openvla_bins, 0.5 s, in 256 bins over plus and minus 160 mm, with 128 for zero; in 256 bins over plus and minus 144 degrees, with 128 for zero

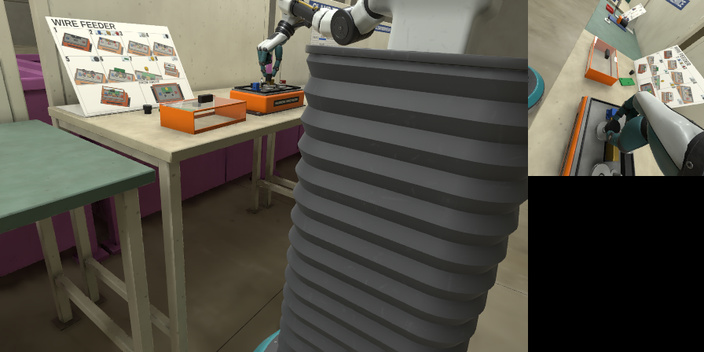R 19 -369 1169, -6 92 39, -84 16 -52, 11, tips 15 29 124, 15 65 125, 7 45 63, -10 43 56, -22 42 51. Base. Camera 1089, 6 -92 -38

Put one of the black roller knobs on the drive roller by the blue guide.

128 134 130 128 128 128 0 128 128 128 128 128 128 128 128 128 128 128 128 128 128 128 128 128 128
